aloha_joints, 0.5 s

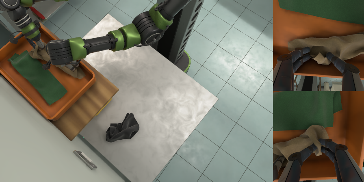R joints 9 31 89 44 -112 99, 648 -232 1195, 12 0 -99, 0 -100 0, 0, tips 0 -8 146, 12 8 147, -12 7 148. L joints -23 39 73 39 -97 125, 612 -84 1189, -10 0 -100, 0 -100 0, 43, tips 0 30 146, 12 -30 147, -12 -30 147. Torso joints 842. Base. Camera 729 413 2141, -21 -19 -96, -66 75 0
[-0.400, 0.684, 1.280, 0.677, -1.691, 2.186, 0.34, 0.000, 0.030, 0.146, 0.012, -0.030, 0.147, -0.012, -0.030, 0.147, 0.149, 0.542, 1.546, 0.774, -1.959, 1.727, 0.00, 0.000, -0.008, 0.146, 0.012, 0.008, 0.147, -0.012, 0.007, 0.148, 0.842, 0.000, 0.000, 0.000]

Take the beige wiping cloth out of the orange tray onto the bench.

[-0.400, 0.684, 1.279, 0.677, -1.691, 2.186, 0.18, 0.000, 0.018, 0.146, 0.012, -0.021, 0.147, -0.012, -0.021, 0.147, 0.149, 0.542, 1.547, 0.774, -1.959, 1.727, 0.00, 0.000, 0.019, 0.129, 0.012, -0.013, 0.136, -0.012, -0.015, 0.136, 0.842, 0.000, 0.000, 0.000]
